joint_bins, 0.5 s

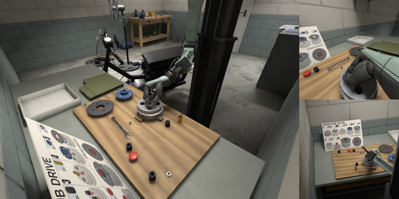R joints -50 -13 110 -43 -62 109, 463 266 100, 42 49 -77, 79 -61 5, 0, tips 27 45 149, 24 63 151, 8 52 84, -13 49 75. Torso joints 747. Base. Camera 668 815 534, -29 -77 -56, -93 36 -2

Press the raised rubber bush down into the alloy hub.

139 145 136 151 127 92 67 127 101 131 123 159 130 127 128 132 128 128 132 129 128 128 128
